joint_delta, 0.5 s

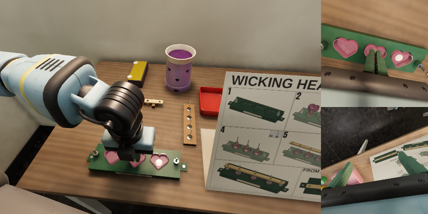R joints 56 119 5 123 130 -100 31, 302 -407 310, 0 0 -100, 0 100 0, 110. L joints 122 41 -98 131 -96 84 101, 373 141 37, 1 0 -100, 18 -98 0, 4. Torso joints 343. Base. Head 16 48. Camera 211 22 452, 64 18 -74, 27 -96 0

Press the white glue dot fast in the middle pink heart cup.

R499500501500500500500500 L488499492495483494498503 B500500500
